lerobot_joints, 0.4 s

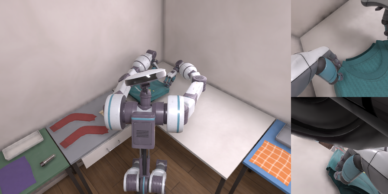R joints 110 26 -91 47 149 -109 -110, 758 -137 59, -40 35 -85, -62 58 53, 3, tips 24 35 153, 30 58 153, 6 60 154. L joints 106 3 -56 39 55 -93 -14, 922 27 49, -40 37 -84, -62 56 54, 12, tips 21 -44 153, 29 -83 154, 6 -70 154. Torso joints 370. Base. Camera -788 -133 1292, 74 10 -66, 9 -99 -5
{"right_j1.pos": 109.6, "right_j2.pos": 26.3, "right_j3.pos": -90.7, "right_j4.pos": 47.4, "right_j5.pos": 148.7, "right_j6.pos": -109.5, "right_j7.pos": -110.5, "right_grip.pos": 3, "right_thumb_x.pos": 23.8, "right_thumb_y.pos": 34.8, "right_thumb_z.pos": 153.3, "right_index_x.pos": 29.8, "right_index_y.pos": 57.6, "right_index_z.pos": 153.2, "right_middle_x.pos": 6.0, "right_middle_y.pos": 59.6, "right_middle_z.pos": 154.2, "left_j1.pos": 106.3, "left_j2.pos": 3.4, "left_j3.pos": -55.6, "left_j4.pos": 39.0, "left_j5.pos": 54.9, "left_j6.pos": -93.2, "left_j7.pos": -13.8, "left_grip.pos": 10, "left_thumb_x.pos": 21.4, "left_thumb_y.pos": -43.6, "left_thumb_z.pos": 152.8, "left_index_x.pos": 29.5, "left_index_y.pos": -82.6, "left_index_z.pos": 153.9, "left_middle_x.pos": 5.9, "left_middle_y.pos": -69.5, "left_middle_z.pos": 154.1, "t1.pos": 370.1, "forward.pos": 0.0, "left.pos": 0.0, "turn_left.pos": 0.0}

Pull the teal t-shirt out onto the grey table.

{"right_j1.pos": 109.8, "right_j2.pos": 26.4, "right_j3.pos": -90.5, "right_j4.pos": 48.0, "right_j5.pos": 148.8, "right_j6.pos": -109.4, "right_j7.pos": -110.1, "right_grip.pos": 0, "right_thumb_x.pos": 21.7, "right_thumb_y.pos": 40.2, "right_thumb_z.pos": 152.2, "right_index_x.pos": 29.7, "right_index_y.pos": 57.0, "right_index_z.pos": 152.7, "right_middle_x.pos": 6.4, "right_middle_y.pos": 58.7, "right_middle_z.pos": 153.4, "left_j1.pos": 106.3, "left_j2.pos": 3.7, "left_j3.pos": -55.4, "left_j4.pos": 39.4, "left_j5.pos": 55.0, "left_j6.pos": -93.6, "left_j7.pos": -13.7, "left_grip.pos": 0, "left_thumb_x.pos": 21.5, "left_thumb_y.pos": -48.8, "left_thumb_z.pos": 151.3, "left_index_x.pos": 29.5, "left_index_y.pos": -80.6, "left_index_z.pos": 153.4, "left_middle_x.pos": 6.0, "left_middle_y.pos": -68.5, "left_middle_z.pos": 154.0, "t1.pos": 370.0, "forward.pos": 0.1, "left.pos": 0.0, "turn_left.pos": 0.0}
